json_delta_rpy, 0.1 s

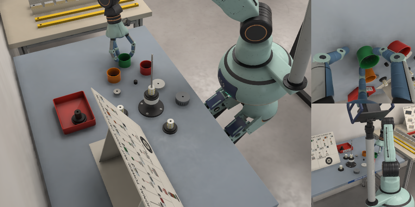R 431 -246 814, -4 33 -94, -13 93 33, 63, tips 0 -46 147, 33 16 147, -33 16 146. Base. Camera 768 804 1712, -29 -61 -74, -91 41 2

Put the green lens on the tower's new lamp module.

{"arm": {"position": {"x": 0.0, "y": -0.2, "z": 5.2}, "grip": 0.34}}
